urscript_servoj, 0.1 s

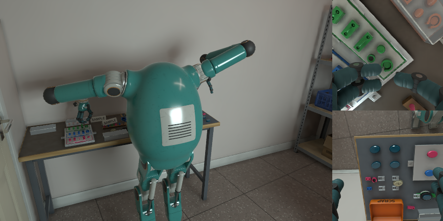R joints 72 127 -70 137 105 -69 -62, 251 -422 221, 0 -1 -100, 0 100 -1, 126, tips 0 -75 146, 12 74 147, -12 74 147. L joints 45 74 -44 104 -105 81 -10, 427 371 54, 1 0 -100, 67 -74 1, 15, tips 0 17 129, 12 -16 130, -12 -15 130. Torso joints 470. Base. Camera -1089 453 722, 85 -37 -38, -40 -92 1
servoj([1.2581, 2.2173, -1.2300, 2.3963, 1.8374, -1.2082, -1.0769]) # right
rq_move(0) # right
set_thumb([0.000, -0.075, 0.146]) # right
set_index([0.012, 0.074, 0.147]) # right
set_middle([-0.012, 0.074, 0.147]) # right
servoj([0.7830, 1.2926, -0.7621, 1.8140, -1.8268, 1.4145, -0.1832]) # left
rq_move(224) # left
set_thumb([0.000, 0.017, 0.129]) # left
set_index([0.012, -0.016, 0.130]) # left
set_middle([-0.012, -0.015, 0.130]) # left
set_torso([0.470])
set_base([0.000, 0.000, 0.0000])

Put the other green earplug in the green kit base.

servoj([0.8205, 1.2316, -0.7755, 1.9190, -1.8634, 1.4837, 0.0504]) # left
rq_move(221) # left
set_middle([-0.012, -0.016, 0.131]) # left
set_base([0.000, 0.000, -0.0001])
